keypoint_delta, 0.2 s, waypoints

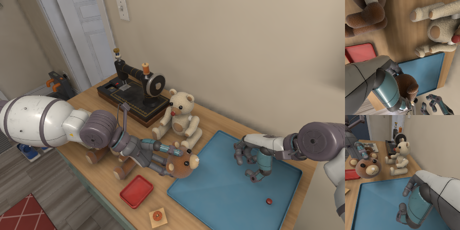R 185 560 335, -30 94 -17, -28 9 96, 11, tips 24 36 133, 26 81 135, 9 54 93. L -21 541 366, 97 11 -23, 9 -99 -9, 77, tips 20 -12 153, 31 -109 155, 5 -109 155. Base. Camera 678, -4 69 73, 100 6 0

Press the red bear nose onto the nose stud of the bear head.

R531526463531513525538510518t500500500i500500500m500501500 L530493513491509481503477495t505448487i498537495m501519497
